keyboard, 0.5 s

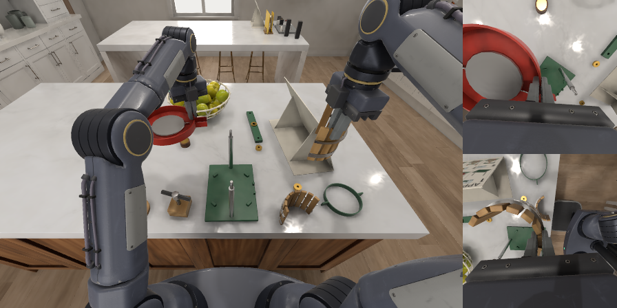R 241 283 332, 1 100 0, 14 0 -99, 8. L -135 376 533, -1 100 0, 87 1 49, 4. Base. Head 0 47. Camera 682, 0 73 68, 100 0 0

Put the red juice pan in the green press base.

R> x8 L> d98 r38 s38 e3 x4
